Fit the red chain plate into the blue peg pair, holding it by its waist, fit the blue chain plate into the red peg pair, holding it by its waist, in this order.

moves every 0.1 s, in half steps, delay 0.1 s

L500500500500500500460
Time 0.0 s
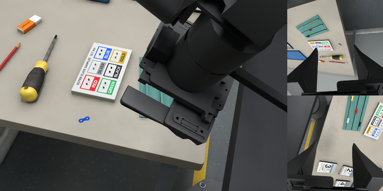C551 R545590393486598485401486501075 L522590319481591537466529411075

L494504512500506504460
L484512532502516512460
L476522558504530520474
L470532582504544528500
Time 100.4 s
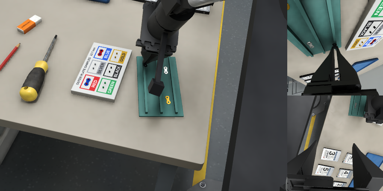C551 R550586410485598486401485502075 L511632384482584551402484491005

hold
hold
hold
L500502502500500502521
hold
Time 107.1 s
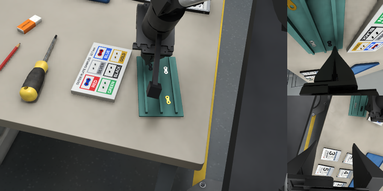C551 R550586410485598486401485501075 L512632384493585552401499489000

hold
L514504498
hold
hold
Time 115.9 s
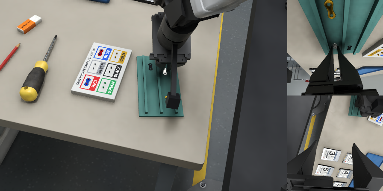C551 R550586410485598486401485501075 L522634381499584555401506488009

L496506502500498500503
L496506502500498502495
hold
hold
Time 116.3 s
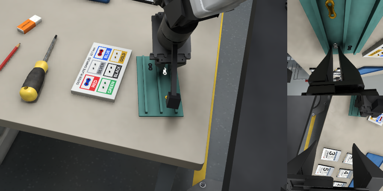C551 R550586410485598486401485501075 L521634382498583555401506488005

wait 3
L502494496498498498500
L506484498498500496500
L512478500498500498500
L518476502498500500500
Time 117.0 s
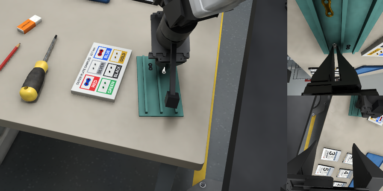C551 R550586410485598486401485501075 L522633382498583556401505488006

L522484502498500502500
L522492502498500502500
L516496500498500502500
L510500498
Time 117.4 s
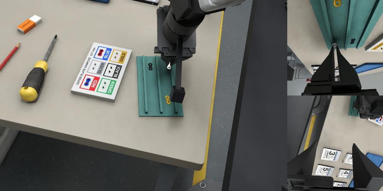C551 R550586410485598486401485501075 L525631383498583556401505490006

hold
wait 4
L502504498498500500500
L504508496
L504510496498500498500
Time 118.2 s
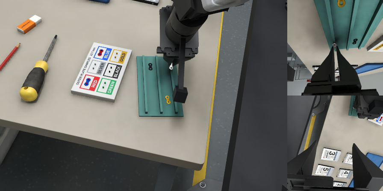C551 R550586410485598486401485501075 L526631383498583555401504490006

hold
hold
hold
hold
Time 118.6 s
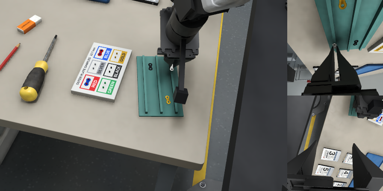C551 R550586410485598486401485501075 L526632383499584555401505490006

L502502500500500500506
L502500500
hold
hold
L500500500
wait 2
L498486496498502498500
L494476492
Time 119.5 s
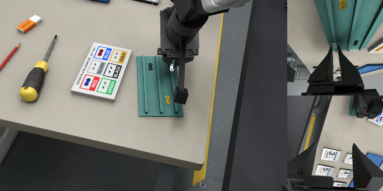C551 R550586410485598486401485501075 L526632383499584555401505490012

L474478494496504496500
L456486498
L442498502498506496500
L444510502498508496500
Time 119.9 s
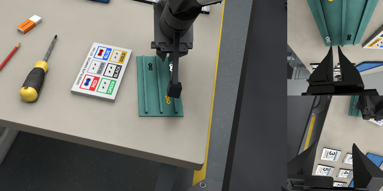C551 R550586410485598486401485501075 L519629384499584555401505489012

L460516502500508498500
L478518504
hold
hold
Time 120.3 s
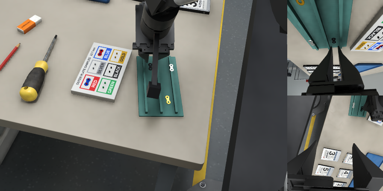C551 R550586410485598486401485501075 L514631384500584554401506491012

hold
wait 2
L500504508504504500500
L500508512506504500500
L500512514
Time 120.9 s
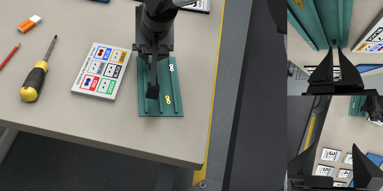C551 R550586410485598486401485501075 L514631384501584555401506492012

L502514512506504500500
L500514508
L500514506
L500512504502504500500
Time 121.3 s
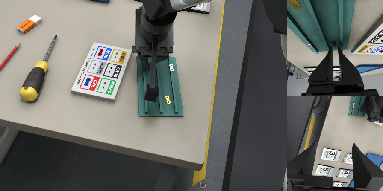C551 R550586410485598486401485501075 L514633385501583556400506493012

L502510504
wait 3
L500496502
L500488502
L498488498500502500500
L498492496498500502500
L498498498
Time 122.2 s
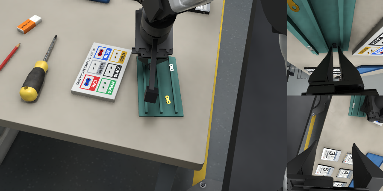C551 R550586410485598486401485501075 L514633385501583556400506493012

L496506498500500502500
L494510500
L496510500
hold
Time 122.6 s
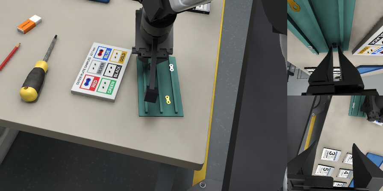C551 R550586410485598486401485501075 L514634384501583555400506493012

L496506502
hold
hold
L496506502500500502495
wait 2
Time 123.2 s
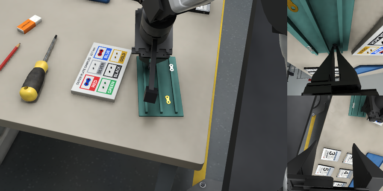C551 R550586410485598486401485501075 L514634385501583556400506493005

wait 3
L506494498498502500500
L510484496496504498500
L502484490490502498500
L492486482484498498500
L484494482482496498500
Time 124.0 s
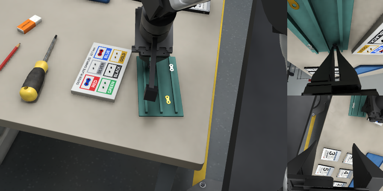C551 R550586410485598486401485501075 L513632385501584555400506493005

L482502480480494500500
L484508484482492500500
L486508488486492500500
hold
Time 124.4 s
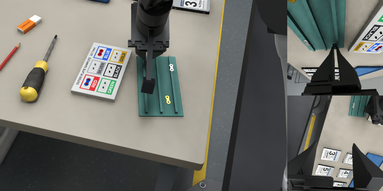C551 R550586410485598486401485501075 L511631385500587550401505490005

L494504492
L496504492
hold
hold
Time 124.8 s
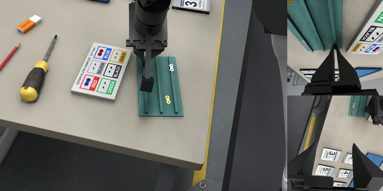C551 R550586410485598486401485501075 L510631384499588548401505489005

hold
hold
L498508496
L496510496496498502500
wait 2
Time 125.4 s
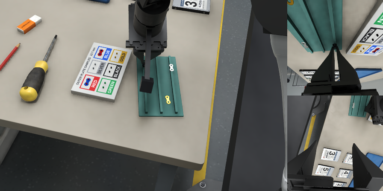C551 R550586410485598486401485501075 L510632384499588548401505489005

hold
hold
L498502500500500500507
L498500502
hold
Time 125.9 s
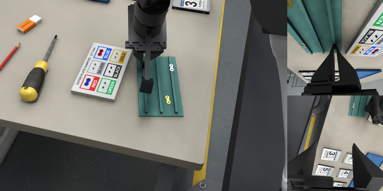C551 R550586410485598486401485501075 L510632384499588547401505489012

hold
L500500502
L500502500500500500500
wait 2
L498484500500498500500
L496468498502496502500
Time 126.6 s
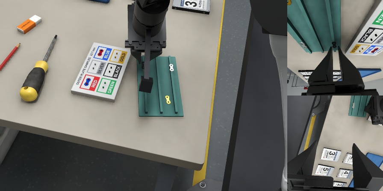C551 R550586410485598486401485501075 L510632384499588548401504489012

L504462486508494504500
L514466468514492506500
L528484446514488504500
L532494436514486504500
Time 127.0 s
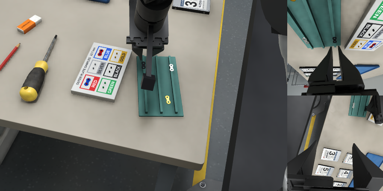C551 R550586410485598486401485501075 L511628381497587550401504488012

L532496436514486504500
L532496438514486506500
L530498442514486504500
L526502450
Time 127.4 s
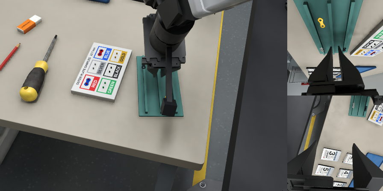C551 R550586410485598486401485501075 L519628368494585552402504483012

L518510464508490502500
L510516478502492500500
L502514490
hold
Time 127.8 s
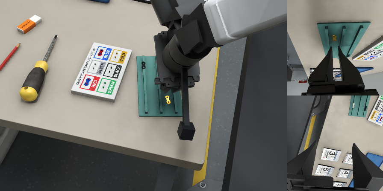C551 R550586410485598486401485501075 L523631361493584553402505480012

hold
hold
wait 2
L492504504502500504500
L490508504502504508500
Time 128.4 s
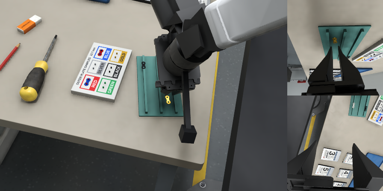C551 R550586410485598486401485501075 L523631361492584554402505479012

L490514504
L490516504
L492516504500502506500
L492514504
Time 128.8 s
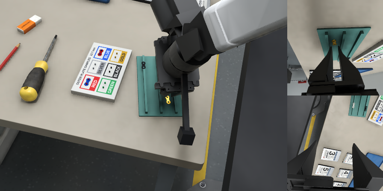C551 R550586410485598486401485501075 L522633361492584554402503480012

L494510502
L496508500500500502500
hold
hold
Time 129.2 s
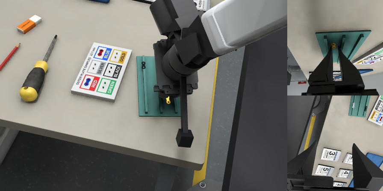C551 R550586410485598486401485501075 L522634361491584554402503480012

hold
L496496500
L496490500
L502488500500498500500
L508490500500498496500
L508498500502498496500
L504506502
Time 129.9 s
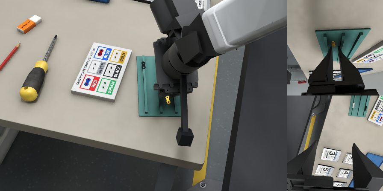C551 R550586410485598486401485501075 L522633362491584554402503480012

L504510502
L502510502
hold
L502504504
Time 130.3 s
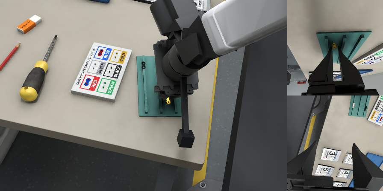C551 R550586410485598486401485501075 L522634361492584554402504479012

hold
hold
L502502504502498498497
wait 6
L500504502502498498503
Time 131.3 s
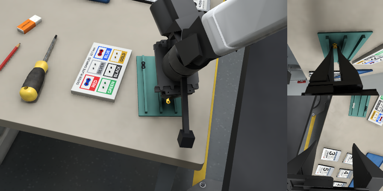C551 R550586410485598486401485501075 L523634361492584554402504479009

L500504502502498498503
L502504502500500498495
hold
hold
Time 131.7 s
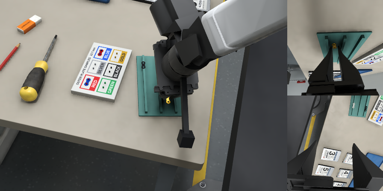C551 R550586410485598486401485501075 L523634362492583555402505479005

hold
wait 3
L500494494498498500500
L500486492
L506480492498504498500
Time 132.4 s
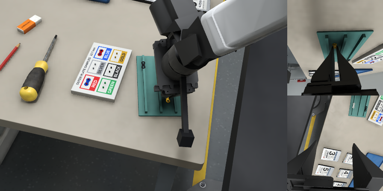C551 R550586410485598486401485501075 L522634362492583555402505479005

L512480494498512496500
L520488494498520494500
L524498494496524492500
L524504494498524492500
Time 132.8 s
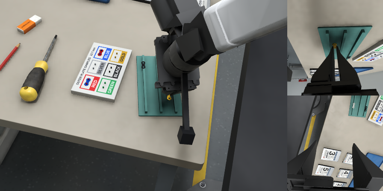C551 R550586410485598486401485501075 L523631362495583555402505482005

L520504498498520494500
L516504498500516494500
hold
hold
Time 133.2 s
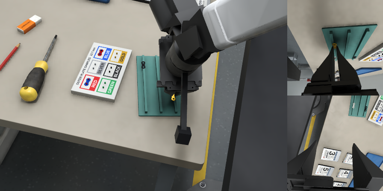C551 R550586410485598486401485501075 L525632362501584555401507491005

hold
hold
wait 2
L504504500
hold
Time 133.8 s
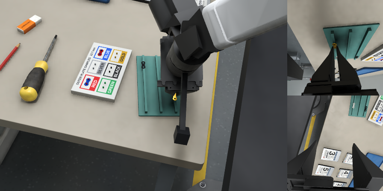C551 R550586410485598486401485501075 L526632362503583555401508492005

hold
L502502500500500498500
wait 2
L500500502500500500506
hold
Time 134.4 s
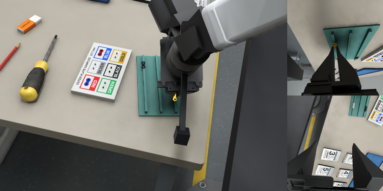C551 R550586410485598486401485501075 L526632362503583555401508492006

hold
hold
hold
L506486492496502498528
L512470482492502494500
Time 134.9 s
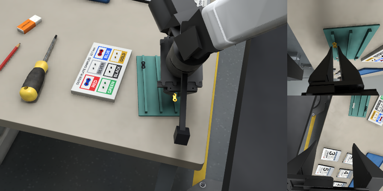C551 R550586409485598486401485501075 L526632362503583555401508492033

L512442468490502492500
L512422454
L506414436
L500414420492504492500
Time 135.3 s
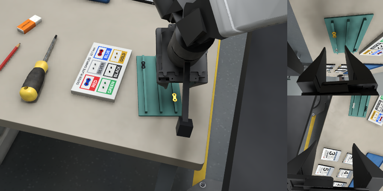C551 R550586410485598486401485501075 L525621359502583555401508492039

L496426414492504494500
L496436418494506494500
L494450432498506496500
L494460450502508498500
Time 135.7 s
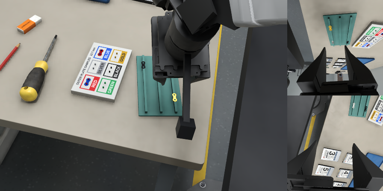C551 R550586410485598486401485501075 L522609349501584555401508490039

L498474470502508500500
hold
hold
hold
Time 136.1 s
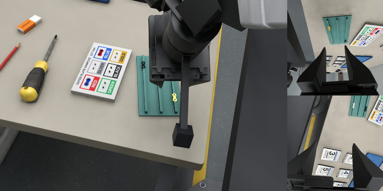C551 R550586409485598486401485501075 L521607345502583556401508492039

L504496498
hold
hold
hold
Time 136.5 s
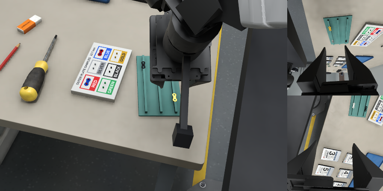C551 R550586410485598486401485501075 L521606345502583555401508492039

hold
hold
hold
hold
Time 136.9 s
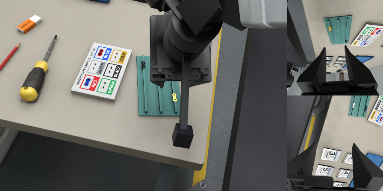C551 R550586410485598486401485501075 L521606345502583555401508493039

done
